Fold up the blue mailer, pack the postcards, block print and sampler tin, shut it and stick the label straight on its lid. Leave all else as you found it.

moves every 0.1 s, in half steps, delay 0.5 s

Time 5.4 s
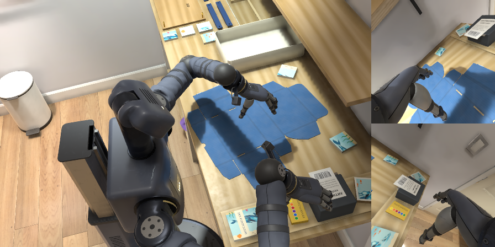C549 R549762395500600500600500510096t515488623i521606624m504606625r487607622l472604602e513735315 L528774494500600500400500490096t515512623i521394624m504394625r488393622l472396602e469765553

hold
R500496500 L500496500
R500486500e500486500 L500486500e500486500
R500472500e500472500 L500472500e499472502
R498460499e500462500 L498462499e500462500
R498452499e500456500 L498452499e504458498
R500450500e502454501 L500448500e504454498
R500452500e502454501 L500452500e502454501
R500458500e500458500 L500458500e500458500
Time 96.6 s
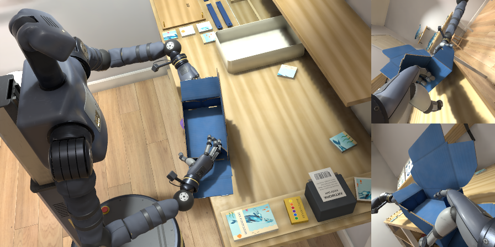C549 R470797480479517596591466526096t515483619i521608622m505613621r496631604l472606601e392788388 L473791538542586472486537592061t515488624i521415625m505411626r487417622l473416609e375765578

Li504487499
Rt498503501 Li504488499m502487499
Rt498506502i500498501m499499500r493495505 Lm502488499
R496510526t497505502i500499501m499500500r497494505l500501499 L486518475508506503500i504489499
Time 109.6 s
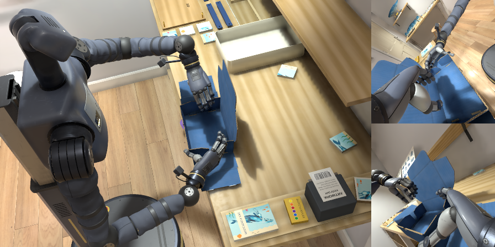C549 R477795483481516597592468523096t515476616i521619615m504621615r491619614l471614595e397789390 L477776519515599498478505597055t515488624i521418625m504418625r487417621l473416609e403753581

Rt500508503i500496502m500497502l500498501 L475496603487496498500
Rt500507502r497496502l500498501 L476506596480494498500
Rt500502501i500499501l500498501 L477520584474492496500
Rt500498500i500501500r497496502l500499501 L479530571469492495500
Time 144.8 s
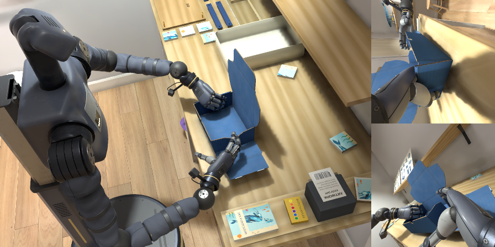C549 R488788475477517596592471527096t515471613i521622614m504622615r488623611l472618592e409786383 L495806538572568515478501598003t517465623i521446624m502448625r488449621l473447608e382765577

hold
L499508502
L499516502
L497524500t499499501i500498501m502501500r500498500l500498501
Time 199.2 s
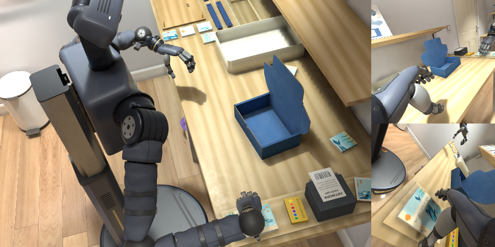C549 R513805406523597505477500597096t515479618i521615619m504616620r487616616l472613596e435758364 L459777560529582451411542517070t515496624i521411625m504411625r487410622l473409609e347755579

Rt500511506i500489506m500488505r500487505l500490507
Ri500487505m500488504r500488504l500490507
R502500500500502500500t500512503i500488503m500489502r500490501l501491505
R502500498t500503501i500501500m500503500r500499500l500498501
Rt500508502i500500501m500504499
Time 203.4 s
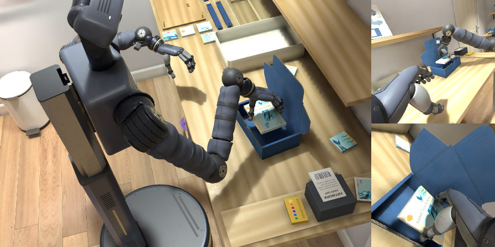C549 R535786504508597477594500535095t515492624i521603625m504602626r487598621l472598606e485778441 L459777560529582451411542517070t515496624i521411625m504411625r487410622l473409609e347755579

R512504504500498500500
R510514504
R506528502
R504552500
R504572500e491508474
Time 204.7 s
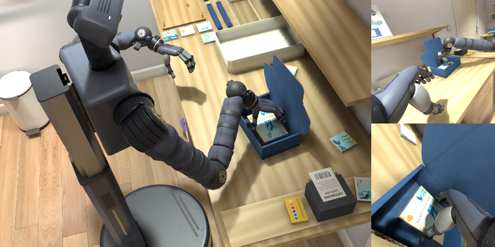C549 R538804505509597477593500536095t515492624i521603625m504602626r487598621l472598606e485779434 L459777560529582451411542517070t515496624i521411625m504411625r487410622l473409609e347755579

hold
Rt500509502i500494502m500498500
Rt501500500i501500500m500500501
Rt500499499i500501499m500502500r500502500l500501499
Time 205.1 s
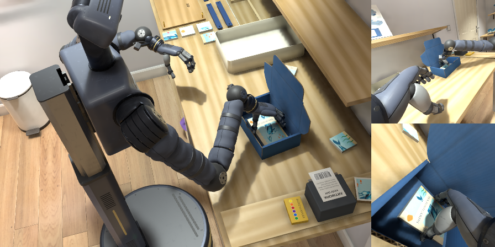C549 R539808505509597477593500536095t515492624i521603625m504602626r487598621l472598606e485780433 L459777560529582451411542517070t515496624i521411625m504411625r487410622l473409609e347755579

Rt500498500i500503499m500503500r500503500l500502499
Rt500497500i500505498m500504499r500505500l500504498
Rm500505498
Ri500504498
Rt500499500i500505497m500504498
Ri501505497m500505499
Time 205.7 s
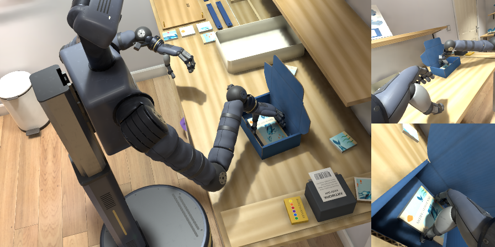C549 R539808505509597478593499536096t515490624i521604625m504603626r487598621l472598606e485780433 L459777560529582451411542517070t515496624i521411625m504411625r487410622l473409609e347755579

Ri501505497
R500500500i501505496m500504499
Ri501505496
R498494498i500499499
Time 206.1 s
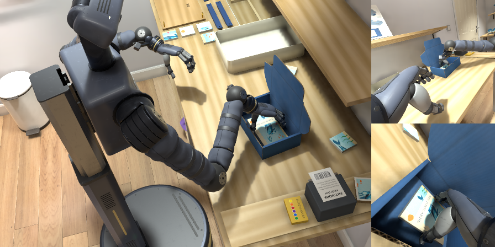C549 R538808505509597477593500536096t515488623i521607624m504605625r487603621l472602604e485780433 L459777560529582451411542517070t515496624i521411625m504411625r487410622l473409609e347755579

R496482496500502500500i499496503
R496462496t500499499m500499500r500502500l500502499
R494440498i500497502m500498501r500506499l500504498
R494428496
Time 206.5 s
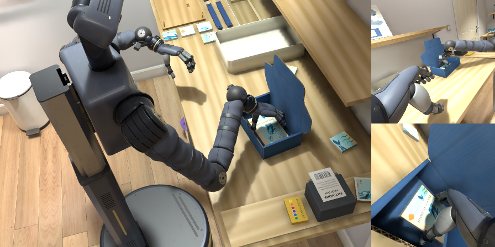C549 R538808505509597477593500536096t515487623i521610622m504609624r487603621l472602604e485780433 L459777560529582451411542517070t515496624i521411625m504411625r487410622l473409609e347755579

R494426494
R496434484500502502500
R501444468502504502500
R505454444504508500500l499501499e513494468
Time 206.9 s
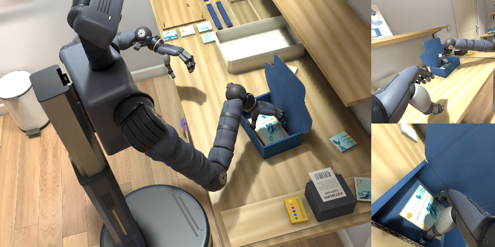C549 R538804505509597477594500535096t515487623i521609623m504610623r487604621l472602603e485779434 L459777560529582451411542517070t515496624i521411625m504411625r487410622l473409609e347755579

R510460420508512500500e507496446
R516466406510514502500
R524472402510516502500l499504498
R536480403510516502500
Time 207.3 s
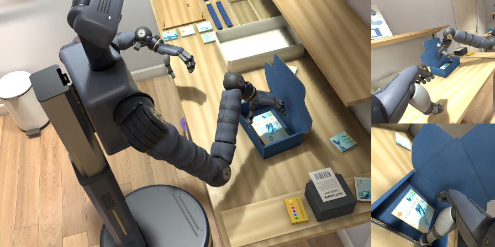C549 R536789503508597478594500534096t515486622i521608624m504609624r487609620l472605602e489777436 L459777560529582451411542517070t515496624i521411625m504411625r487410622l473409609e347755579

R548486407510516502500
R558490413510516502500l500501499
R566494419510516502500
R575496427510514502500
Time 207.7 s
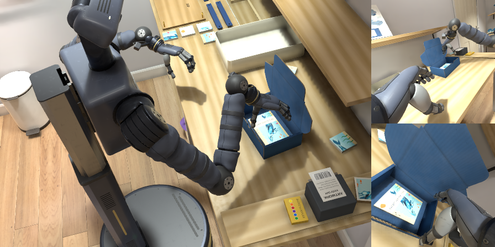C549 R539780487506598483596499527096t515486622i521608624m504609624r487609620l472603603e490776426 L459777560529582451411542517070t515496624i521411625m504411625r487410622l473409609e347755579

R583498434510514502500l499503498
R589500442510514502500
R591504446510512500500l499504498
R591506450508512500500
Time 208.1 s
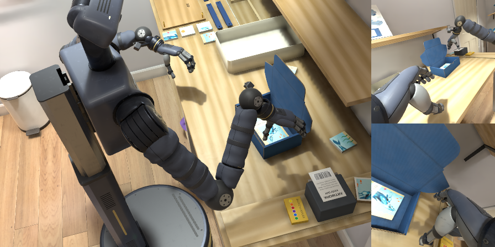C549 R548776467503599490599498515096t515486622i521608624m504609624r487609620l472606601e489775413 L459777560529582451411542517070t515496624i521411625m504411625r487410622l473409609e347755579

R591510454508512500500l500502499
R593516456508510498500
R593522458508510498500
R591530458508510498500
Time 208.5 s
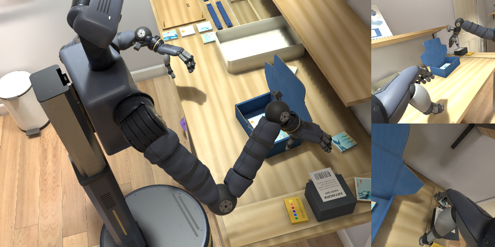C549 R566776453500600498600500504096t515486622i521608624m504609624r487609620l472604602e492772408 L459777560530582451411542517070t515496624i521411625m504411625r487410622l473409609e347755579

R587540460508510498500
R579552462506508498500
R567564465506508498500
R549564471504506498500
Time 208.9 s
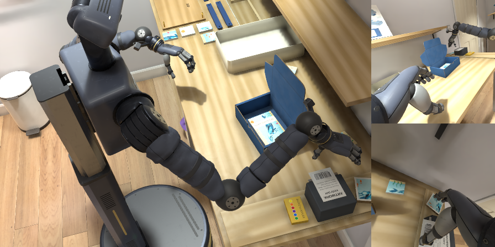C549 R586778443500600505600501496096t515486622i521608624m504609624r487609620l472607601e499767409 L459777560530582451411542517070t515496624i521411625m504411625r487410622l473409609e347755579

R530554481502504496500
R514534492
R504516498
hold
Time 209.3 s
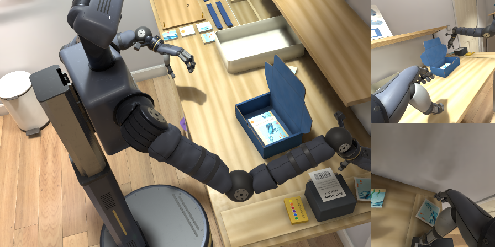C549 R605787434500599511599501489096t515486622i521608624m504609624r487609620l472607601e506760412 L459777560530582451411542517070t515496624i521411625m504411625r487410622l473409609e347755579

hold
R498516498500504500500t500498499i500502498m500502498r500502499l500502499
R496534496500508500500
R496542498m500502499
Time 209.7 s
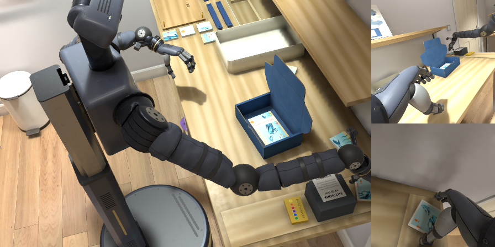C549 R613798429502599514599500486096t515486622i521608624m504609624r487609620l472607601e509757414 L459777560529582451411542517070t515496624i521411625m504411625r487410622l473409609e347755579

R500538500
R500522500
R500506500
hold
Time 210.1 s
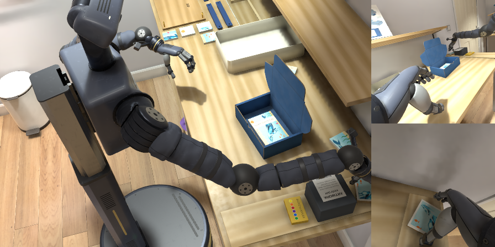C549 R613799429502599514599500484096t515486622i521607624m504609624r487610620l472607601e508758415 L459777560529582451411542517070t515496624i521411625m504411625r487410622l473409609e347755579

hold
Rt500507503i500490501m500491502r500491502l500491505
Rt500511503i500487501m500488502r500488502l500489506
Rt500510503i500488501m500489502l500490505
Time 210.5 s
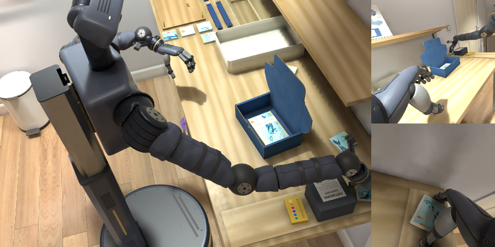C549 R613807429503599514598500482096t515484621i521606624m504611623r487611620l472607600e508759416 L459777560529582451411542517070t515496624i521411625m504411625r487410622l473409609e347755579

Rt500507502i500504500m500493501r500494500l500496502
Rt500493498m500494500r500494500
Rr500494500
Rt500507501i500497500m499500500
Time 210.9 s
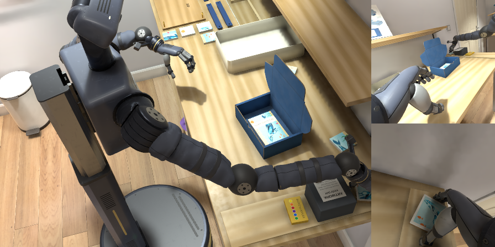C549 R613807429503599514598500482096t515487622i521600626m504606624r487606621l472601604e508759416 L459777560529582451411542517070t515496624i521411625m504411625r487410622l473409609e347755579

Rt500518504i500493501m500500501
Rt500524503i500490501m500498500
Rt500520502i500492501m500496500r501496501
Ri500492501m500495500
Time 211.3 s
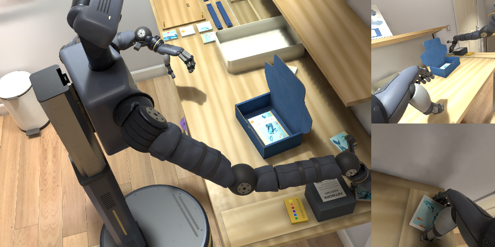C549 R613807429503599514598500482093t515490623i521600626m504596625r487596621l473593608e508759416 L459777560529582451411542517070t515496624i521411625m504411625r487410622l473409609e347755579

Ri500491501m500494500
Rr500496501
hold
hold
hold
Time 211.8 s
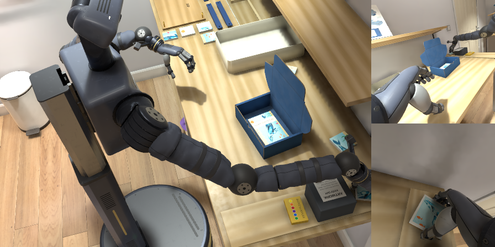C549 R613807429503599514598500482085t516496625i521596626m504597625r487596621l473594608e508759416 L459777560529582451411542517070t515496624i521411625m504411625r487410622l473409609e347755579

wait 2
R500490500
R500476500
R500454504500498500500
R498434512500496502500
R484422522498492502500
R463418531498488502500t499517502r501497500
R441428533498484504500
R423442534498484504500e471524469
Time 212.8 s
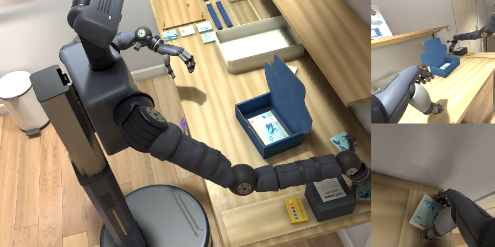C549 R613805429503599514598500482085t516496625i521596626m504596625r487596622l473594608e508759415 L459777560529582451411542517070t515496624i521411625m504411625r487410622l473409609e347755579

R409460532500484502500
R401476532500484502500
R399486534500484504500
R399494536500486504500
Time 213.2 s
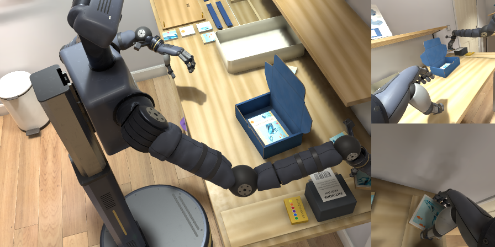C549 R609789433501599513599501488085t516496625i521596626m504596625r487596622l473594608e507759414 L459777560529582451411542517070t515496624i521411625m504411625r487410622l473409609e347755579

R401500538500486502500
R401504542502486502500
R405508548502486502500
R409510556500486502500
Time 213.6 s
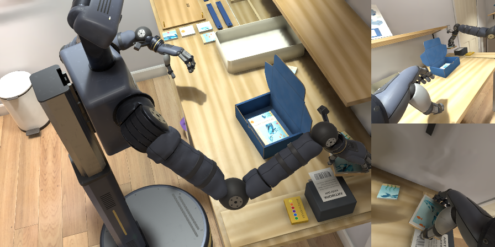C549 R590779440499599511600501499085t516496625i521596626m504596625r487596622l473594608e499765407 L459777560529582451411542517070t515496624i521411625m504411625r487410622l473409609e347755579

R415512566500486502500
R423514574502488500500
R436514581502488500500
R448512591502488500500
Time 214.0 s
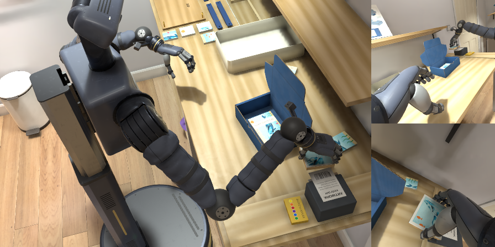C549 R568779448497599511599502510085t516496625i521596626m504596625r487596622l473594608e489773403 L459777560529582451411542517070t515496624i521411625m504411625r487410622l473409609e347755579

R462512597502488500500
R472510603502488500500
R478510602502490500500
R482510600502490500500
